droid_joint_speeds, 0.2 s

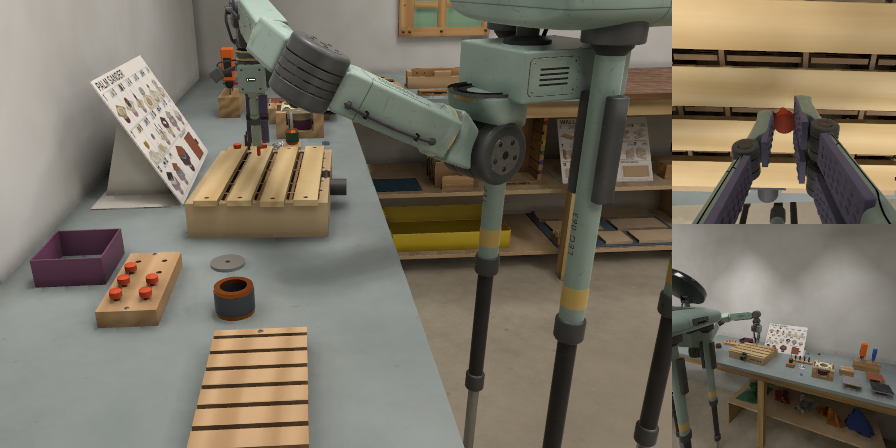R joints -14 114 75 101 63 99 -75, 565 -308 146, 0 0 -100, -31 -95 0, 16. Torso joints 597. Base. Camera 794 921 455, -28 -88 -38, -95 31 -1

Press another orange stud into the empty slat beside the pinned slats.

[0.60, 0.00, 0.06, -0.15, 0.04, 0.03, -0.41, 1.00, -0.002, 0.000, 0.000, 0.00]
